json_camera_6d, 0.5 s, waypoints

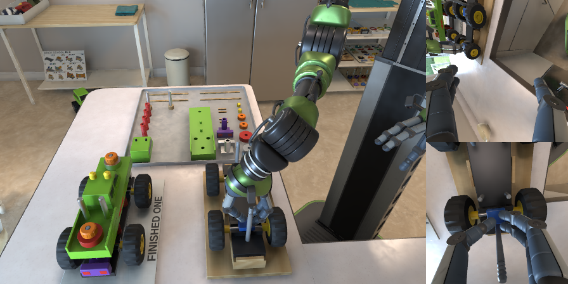R 76 166 670, 5 77 63, 100 -8 1, 5, tips 0 -10 143, 12 11 145, -12 12 145. L 428 29 707, -65 70 28, 68 39 62, 126, tips 0 75 145, 12 -74 147, -12 -74 147. Base. Camera 1567, 0 -78 -63
{"right": {"position": [0.076, 0.166, 0.670], "rotation": [-0.059, -0.628, 0.776, 0.997, -0.077, 0.013], "gripper": 0.005, "thumb": [0.000, -0.010, 0.143], "index": [0.012, 0.011, 0.145], "middle": [-0.012, 0.012, 0.145]}, "left": {"position": [0.428, 0.029, 0.707], "rotation": [-0.326, -0.591, 0.738, 0.684, 0.392, 0.615], "gripper": 0.126, "thumb": [0.000, 0.075, 0.145], "index": [0.012, -0.074, 0.147], "middle": [-0.012, -0.074, 0.147]}, "base": [0.000, 0.000, 0.000]}

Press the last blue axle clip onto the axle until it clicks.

{"right": {"position": [0.078, 0.179, 0.684], "rotation": [-0.059, -0.628, 0.776, 0.997, -0.077, 0.014], "gripper": 0.013, "thumb": [0.000, -0.016, 0.145], "index": [0.012, 0.015, 0.147], "middle": [-0.012, 0.014, 0.147]}, "left": {"position": [0.429, 0.030, 0.706], "rotation": [-0.326, -0.590, 0.739, 0.684, 0.393, 0.615], "gripper": 0.126, "thumb": [0.000, 0.075, 0.145], "index": [0.012, -0.074, 0.147], "middle": [-0.012, -0.074, 0.147]}, "base": [0.000, 0.000, 0.000]}
